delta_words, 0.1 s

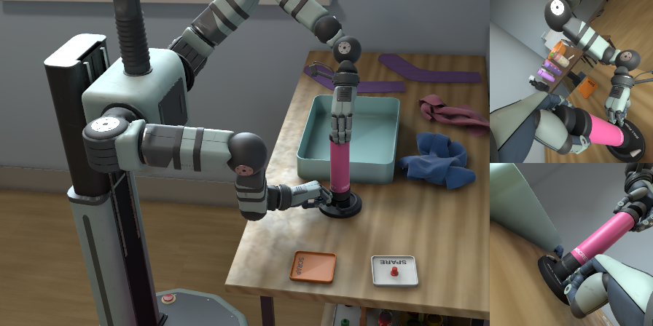R 127 1141 1542, 62 77 13, 76 -64 15, 0, tips 18 37 67, 14 43 105, 5 37 62, -9 34 56. L 163 940 1558, 0 100 0, 17 0 99, 45, tips 11 -11 104, 18 -68 105, 3 -68 105, -10 -63 102. Base. Camera 1158, -4 54 84, 100 7 0

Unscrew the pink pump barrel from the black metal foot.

R left 1 down 7 near 1 tipaway 0t500500500i501496498m500500500r500500500 L right 1 up 2 near 2 ccw 27 close 15t503481497i499510499m501506499r500500500 B500500500
